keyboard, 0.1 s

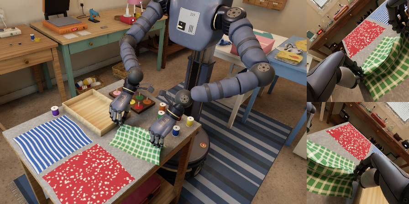R -95 674 750, -1 100 -7, -57 -7 -82, 0, tips 15 44 122, 21 57 125, 4 58 125, -12 54 121, -27 56 109. L 55 676 642, -7 100 -1, 76 6 65, 0, tips 16 -34 124, 24 -48 125, 5 -48 126, -13 -47 122, -28 -48 110. Base. Camera 1525, 4 59 81, 100 -7 0

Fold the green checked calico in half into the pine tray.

R> a1 r7 q1 L> a2 r7 s1
